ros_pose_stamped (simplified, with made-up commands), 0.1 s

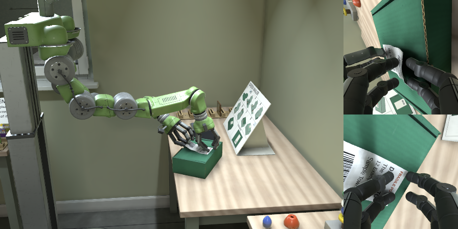R 697 -144 877, 29 -1 -96, 95 -4 29, 18, tips 19 -18 146, 18 16 147, -18 15 147, -18 -17 147. L 607 -94 888, 64 -46 -61, -37 52 -77, 10, tips 19 15 146, 18 -11 145, -18 -10 145, -18 19 147. Base. Camera 265 -1640 1599, 16 93 -34, 98 -17 -2
right_pose: {position: {x: 0.6975, y: -0.1442, z: 0.8767}, orientation: {x: 0.715, y: 0.683, z: 0.104, w: 0.106}}
right_gripper: {position: 0.0176}
right_thumb: {thumb_x: 0.0194, thumb_y: -0.0176, thumb_z: 0.1465}
right_index: {index_x: 0.0184, index_y: 0.0160, index_z: 0.1467}
right_middle: {middle_x: -0.0184, middle_y: 0.0155, middle_z: 0.1467}
right_ring: {ring_x: -0.0184, ring_y: -0.0173, ring_z: 0.1465}
left_pose: {position: {x: 0.6073, y: -0.0944, z: 0.8882}, orientation: {x: -0.324, y: 0.838, z: -0.368, w: 0.240}}
left_gripper: {position: 0.0099}
left_thumb: {thumb_x: 0.0185, thumb_y: 0.0150, thumb_z: 0.1456}
left_index: {index_x: 0.0184, index_y: -0.0109, index_z: 0.1450}
left_middle: {middle_x: -0.0184, middle_y: -0.0100, middle_z: 0.1451}
left_ring: {ring_x: -0.0184, ring_y: 0.0188, ring_z: 0.1466}
base: {forward: 0.0000, left: 0.0000, turn_left: 0.000}

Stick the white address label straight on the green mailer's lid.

right_pose: {position: {x: 0.6958, y: -0.1464, z: 0.8656}, orientation: {x: 0.715, y: 0.683, z: 0.101, w: 0.107}}
right_gripper: {position: 0.0222}
right_thumb: {thumb_x: 0.0193, thumb_y: -0.0217, thumb_z: 0.1486}
right_index: {index_x: 0.0184, index_y: 0.0156, index_z: 0.1469}
right_middle: {middle_x: -0.0184, middle_y: 0.0158, middle_z: 0.1468}
right_ring: {ring_x: -0.0184, ring_y: -0.0221, ring_z: 0.1491}
left_pose: {position: {x: 0.5982, y: -0.0869, z: 0.8898}, orientation: {x: -0.325, y: 0.839, z: -0.366, w: 0.240}}
left_gripper: {position: 0.0085}
left_thumb: {thumb_x: 0.0185, thumb_y: 0.0150, thumb_z: 0.1458}
left_index: {index_x: 0.0184, index_y: -0.0130, index_z: 0.1460}
left_middle: {middle_x: -0.0184, middle_y: -0.0125, middle_z: 0.1461}
left_ring: {ring_x: -0.0184, ring_y: 0.0176, ring_z: 0.1454}
base: {forward: 0.0000, left: 0.0002, turn_left: 0.000}
